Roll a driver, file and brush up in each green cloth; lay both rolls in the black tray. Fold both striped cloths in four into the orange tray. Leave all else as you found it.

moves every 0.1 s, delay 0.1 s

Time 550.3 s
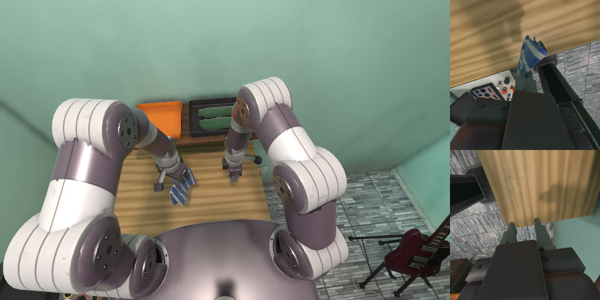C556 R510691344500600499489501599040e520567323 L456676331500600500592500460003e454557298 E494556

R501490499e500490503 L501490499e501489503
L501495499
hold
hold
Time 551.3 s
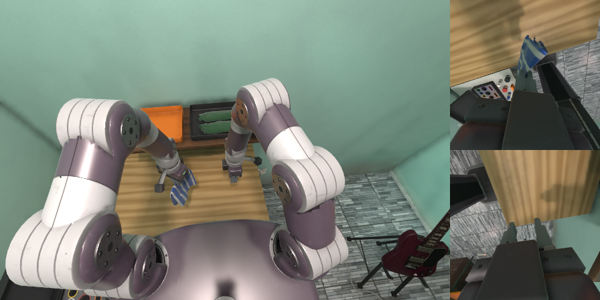C556 R510693344500600499489501599040e519569323 L456678331500600500592500460003e454558298 E494556

L491479506503514501500
L489476506503516502500
L489477507503516502500
L490477507503516502500
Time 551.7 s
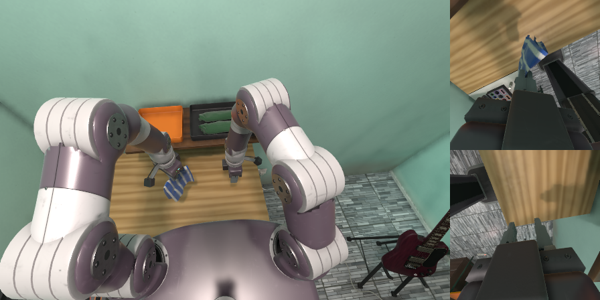C556 R510693344500600499489501599040e520569323 L451668334499600505580504441003e452553293 E494556

L490477507503517502500
L490476507503516501500
L490476507503516501500
Re500500499 L490477506504516502500e496487491
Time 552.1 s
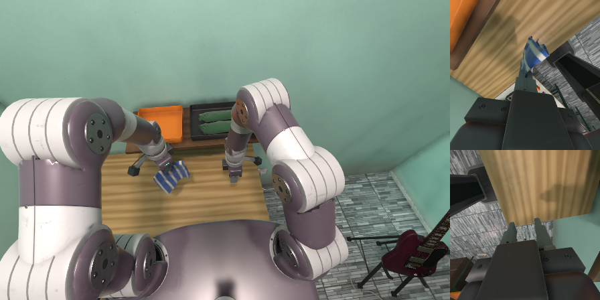C556 R510693344500600499489501599040e519569323 L446658338499599510563509423003e450548286 E494556

L490477507504516502500
L489479512504515503500
L488482516505514504500
L487483518505513504500
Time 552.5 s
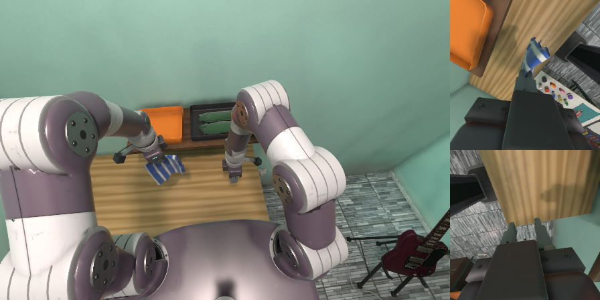C556 R510694344500600499489501599040e520570323 L441650343497598517543517411003e448544284 E494556

L487483518505514504500
L487482517506514504500
L488482516506513503500
L488481517506513503500
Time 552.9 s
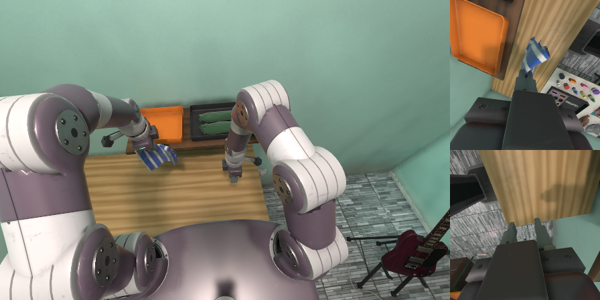C556 R510694344500600499489501599040e520570323 L435642351497597526523526406003e447543283 E494556

L489482519505513504500
L491488524505508503500
L494494531505503501500
L496496534505500501500
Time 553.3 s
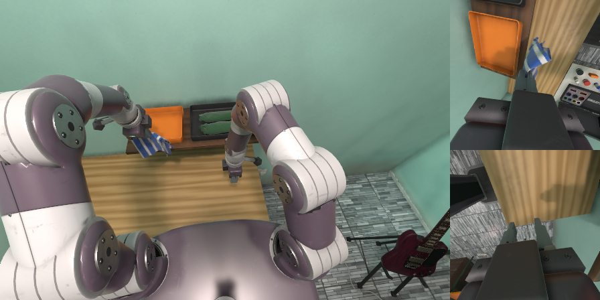C556 R510694344500600500489500599040e520570324 L431637363497594533509533406003e445544287 E494556

L496496534506500501500
L496496533506500500500
L496496532505500500500
L496496533505500501500
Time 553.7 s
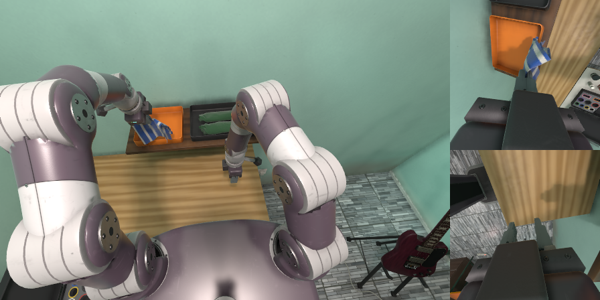C556 R510694344500600499489501599040e520570323 L428636378496592539509539408003e443548296 E494556

L496496533506500501500
L497499531506499501500
L498501530505499500500
L499502529505500500500
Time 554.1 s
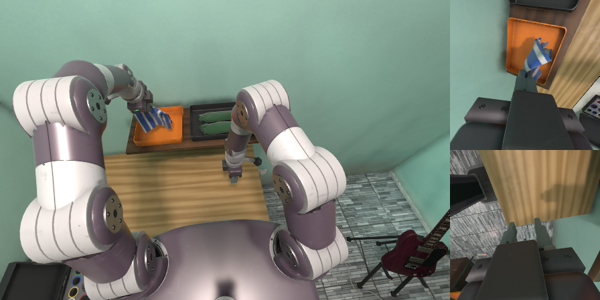C556 R510694344500600499489501599040e520570323 L427636392495589545509545411003e442554305 E494556

L498502529505500501500
L498503529505500501500
L498503529505500500500
L498503529505500500500
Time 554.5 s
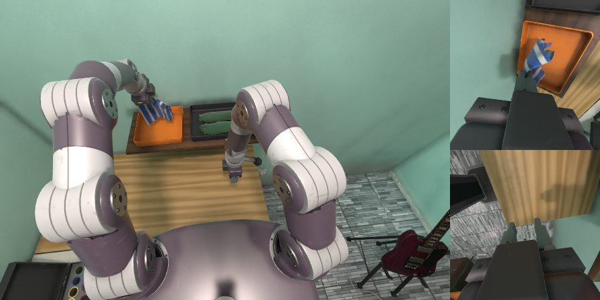C556 R510694344500600500489500599040e520570323 L425637405495586550508550414003e440561313 E494556

L498503527505499501500
L499505519
L500507510502500500500
L501507506
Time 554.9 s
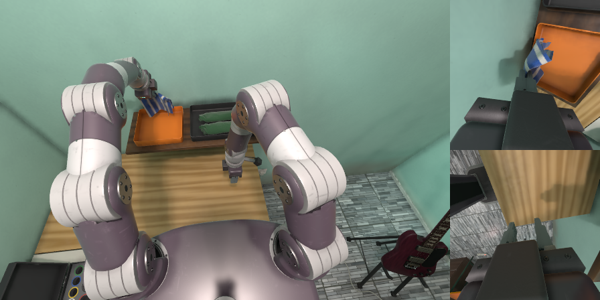C556 R510694344500600499489501599040e520570322 L424640414494584554508554416003e440568318 E494556

L500508505
L500508506
L500508506
L501505503
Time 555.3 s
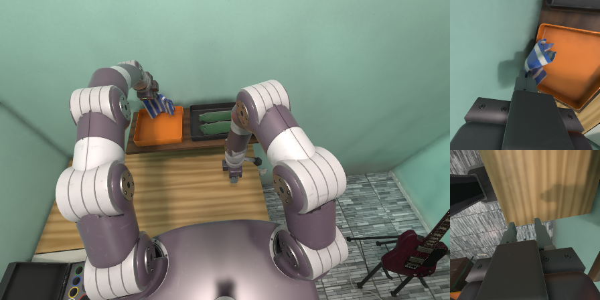C556 R510694344500600499489501599040e520570323 L424644418494584554509554416003e439572322 E494556

hold
L501498498
hold
hold
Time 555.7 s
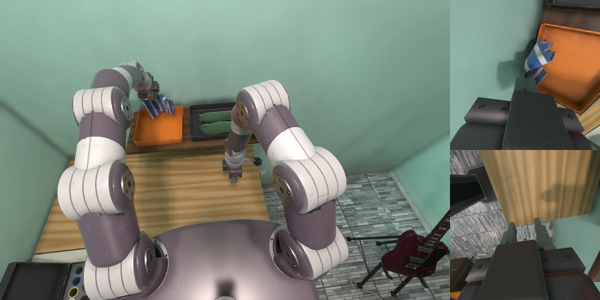C556 R510694344500600499489501599040e520570323 L424644418494584554509554417003e439573322 E494556

hold
hold
hold
hold
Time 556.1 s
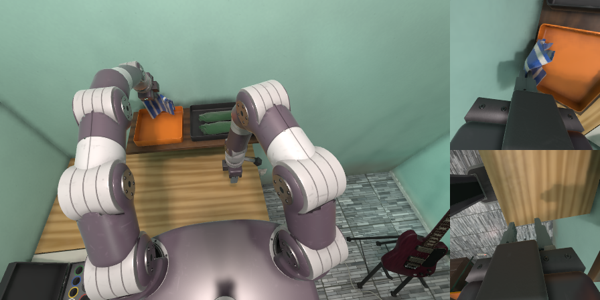C556 R510694344500600499489501599040e520570323 L424644418494584554509554416003e439573322 E494556

hold
hold
hold
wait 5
L501500494
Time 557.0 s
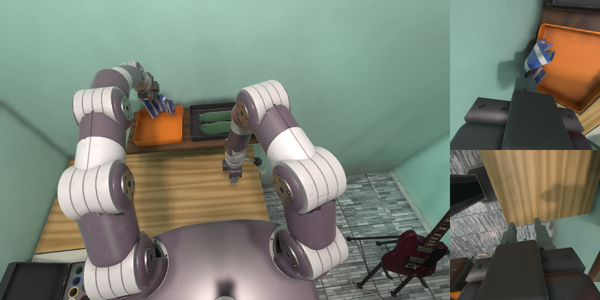C556 R510694344500600499489501599040e520570323 L424644418494584554509554416003e439573322 E494556

L502501489
L502501487
L502501487
L502504485
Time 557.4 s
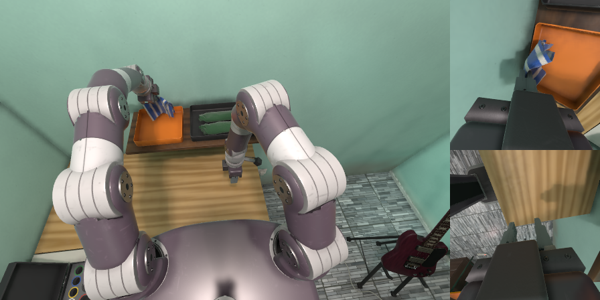C556 R510694344500600499489501599040e520570323 L424645413494584554508555417003e440569319 E494556

L502505484
L502505483
L502506483
L503508484502500500500
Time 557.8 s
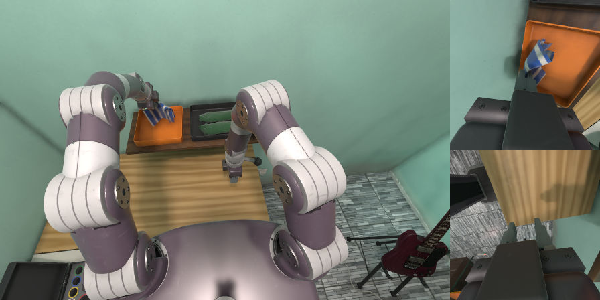C556 R510694344500600499489501599040e520570323 L425648407494584554508555417003e440566315 E494556

L503510484505500500500
L503511483506500501500
L502511485505500501500
L502506490503500500500
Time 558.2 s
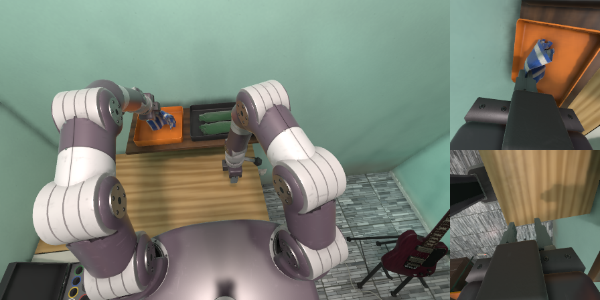C556 R510694344500600499489501599040e520570323 L426654400493579560508561421003e441565311 E494556

L501501496
hold
hold
hold
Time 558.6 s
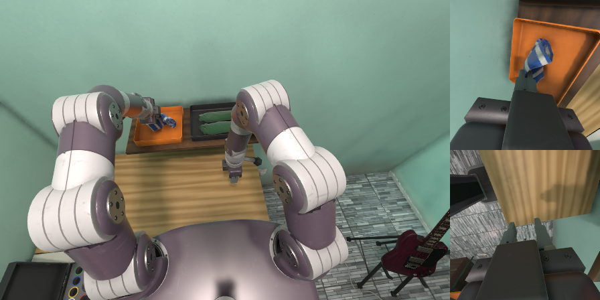C556 R510694344500600499489501599040e520570323 L426654399493579561508561421003e441566310 E494556

hold
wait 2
L501487500498500500500
L500475502495500500500
L500471501493500500500
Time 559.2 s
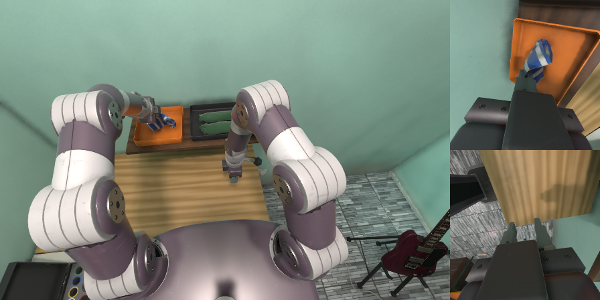C556 R510694344500600499489501599040e520570323 L426650400494580559509560420003e441562310 E494556

L500473499493500500500
L501476492492500499500
L502479483491500499500
L502481479491500499500
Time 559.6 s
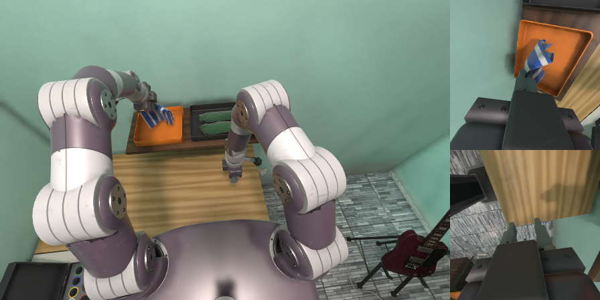C556 R510694344500600499489501599040e520570323 L426640398495587549509550414003e441556308 E494556

L503484478491500499500
L503490474491500499500
L504496470492500499500
L504500467492501499500
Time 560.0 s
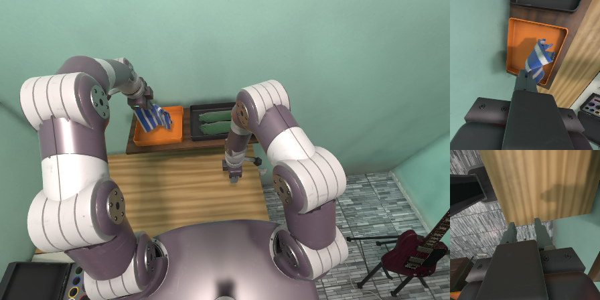C556 R510694344500600499489501599040e520570323 L427634388496593538510538408003e442551303 E494556

L504500466492501499500
L505499466492500499500
L505501467492500499500
L504508474493500499500
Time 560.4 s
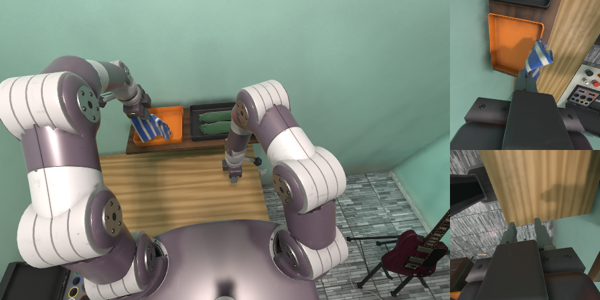C556 R510694344500600499489501599040e520570323 L429634374497596527510528404003e443547297 E494556

L503516479494500500500
L503520482495500500500
L502520484496500499500
L502522489497500499500
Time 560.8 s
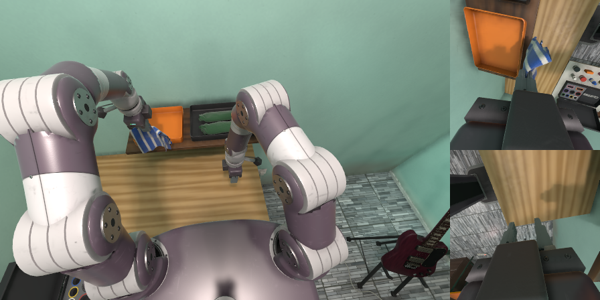C556 R510694344500600499489501599040e520570323 L429641365498598519510519402003e443548297 E494556

L501525495
L501527498
L501525499
L501515499
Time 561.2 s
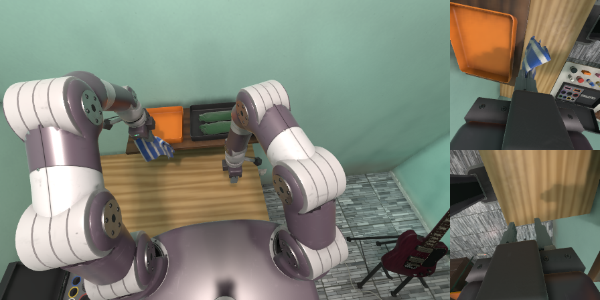C556 R510694344500600499489501599040e520570323 L430653364498598517511517402003e442553302 E494556

hold
hold
hold
hold
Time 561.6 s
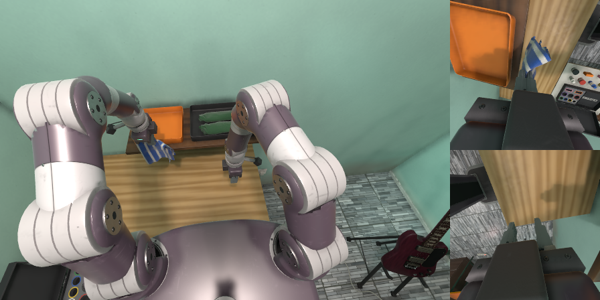C556 R510694344500600499489501599040e520570323 L430656363498598518511518402003e442553302 E494556

hold
hold
hold
hold
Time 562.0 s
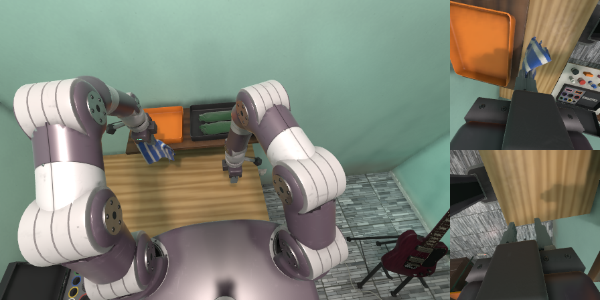C556 R510694344500600499489501599040e520570323 L430656364498598518511518402003e442553302 E494556

hold
hold
hold
hold
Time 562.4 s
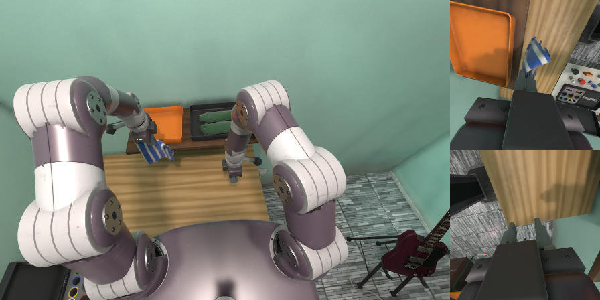C556 R510694344500600499489501599040e520570323 L430656364498598518511518402003e442553302 E494556

L500503506499500500500
L499506513498500500500
L499508516498500500500
L499508516498501500500
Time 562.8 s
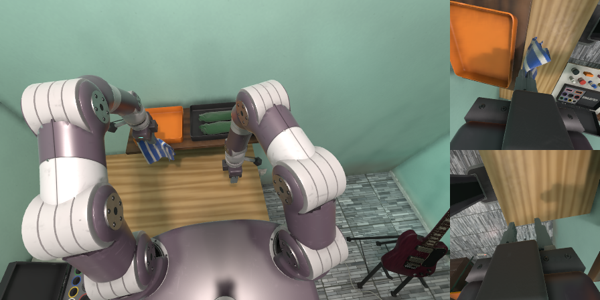C556 R510694344500600499489501599040e520570323 L429658368498599515511515402003e441557307 E494556

L499506517
L499505517
L499504517
L498504518
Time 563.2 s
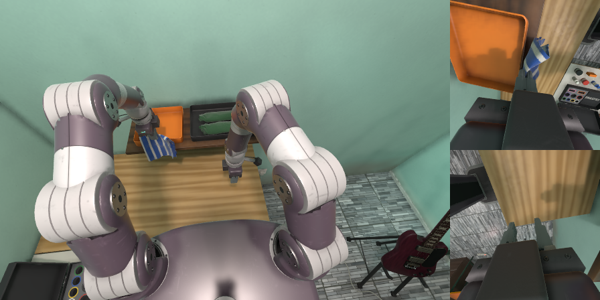C556 R510694344500600499489501599040e520570323 L428661376499599514510514401003e440563313 E494556

L498504520
L498503521502500501500
L499503521503500501500
L499503521503499500500
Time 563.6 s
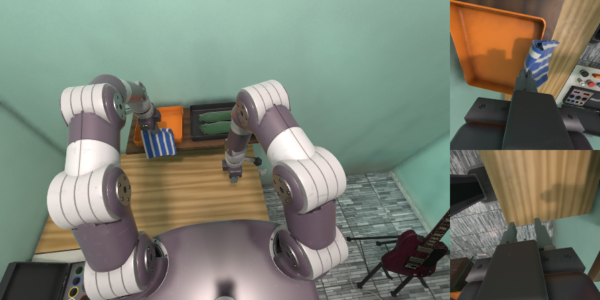C556 R510694344500600499489501599040e520570323 L427663385498599515510515402003e440569319 E494556

L499503520503499500500
L498504518503500500500
L498504518503500500500
L499504517503500501500
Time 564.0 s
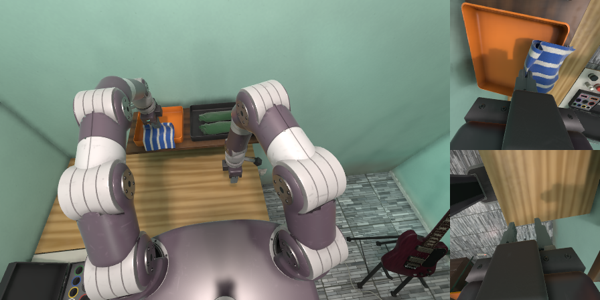C556 R510694344500600499489501599040e520570323 L426665394498598518510519402003e439576324 E494556

L500502510
hold
hold
hold
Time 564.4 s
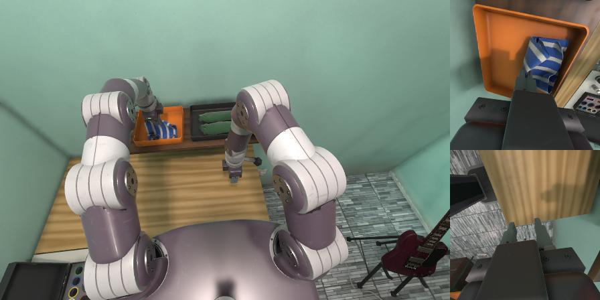C556 R510694344500600499489501599040e520570322 L426666398497598521510521403003e439578325 E494556

hold
hold
hold
hold
